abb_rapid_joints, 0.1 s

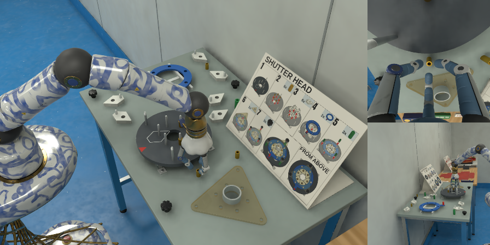R joints 37 47 15 80 -13 54 11, 549 -254 51, 1 0 -100, 87 -50 1, 28, tips 0 -22 147, 19 11 147, -19 11 146. Torso joints 534. Base. Camera 178 -960 994, 31 66 -69, 89 -46 -4
MoveAbsJ [36.7,46.6,14.6,80.3,-13.0,54.4,10.9], vmax, fine, tool0;
g_MoveTo 27.6;
Set_thumb [0.0,-21.5,146.9];
Set_index [19.2,10.9,146.7];
Set_middle [-18.8,11.1,146.3];
Set_torso [533.7];
Set_base [0.0,0.0,0.0];

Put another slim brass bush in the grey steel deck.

MoveAbsJ [36.4,48.0,14.1,80.8,-13.3,52.3,11.1], vmax, fine, tool0;
g_MoveTo 26.2;
Set_thumb [0.0,-20.0,146.9];
Set_index [17.8,10.4,146.7];
Set_middle [-17.8,10.6,146.3];
